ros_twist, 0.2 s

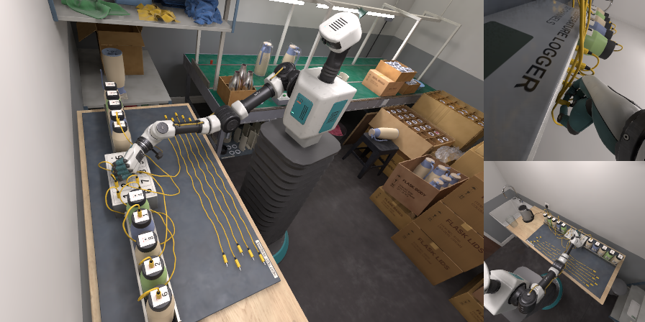R 796 -183 120, 92 -19 -36, 21 98 3, 0, tips 18 36 106, 19 55 108, 7 45 64, -10 41 58, -21 41 52. Base. Camera 879 508 870, -54 -50 -68, -80 57 21

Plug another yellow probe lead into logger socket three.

twist: {linear: {x: -0.001, y: -0.001, z: 0.003}, angular: {x: 0.00, y: 0.00, z: 0.00}}
gripper: {position: 0.000}
thumb: {thumb_x: 0.000, thumb_y: 0.000, thumb_z: 0.000}
index: {index_x: 0.000, index_y: 0.000, index_z: 0.000}
middle: {middle_x: 0.000, middle_y: 0.000, middle_z: 0.000}
ring: {ring_x: 0.000, ring_y: 0.000, ring_z: 0.000}
little: {little_x: 0.000, little_y: 0.000, little_z: 0.000}
cmd_vel: {linear: {x: 0.000, y: 0.000}, angular: {z: 0.00}}
